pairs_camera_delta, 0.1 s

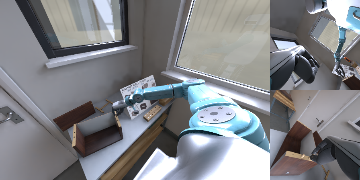R -126 169 626, -23 76 60, -97 -21 -11, 0, tips 16 43 123, 17 61 127, 6 44 67. L -339 223 202, 39 -4 92, -36 91 20, 0, tips 21 -44 80, 17 -48 124, 6 -44 74. Base. Head -44 37. Camera 1492, 0 -80 -59

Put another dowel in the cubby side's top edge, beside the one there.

R: position x=+0 y=+3 z=+2 thumb thumb_x=+1 thumb_y=+7 thumb_z=-2 index index_x=+0 index_y=-6 index_z=-1 middle middle_x=+0 middle_y=+0 middle_z=+0 | L: thumb thumb_x=+0 thumb_y=+0 thumb_z=+0 index index_x=+0 index_y=+0 index_z=+0 middle middle_x=+0 middle_y=+0 middle_z=+0 | base forward=+0 left=+0 turn_left=+0.0 | head pan=+0.2 tilt=+0.1
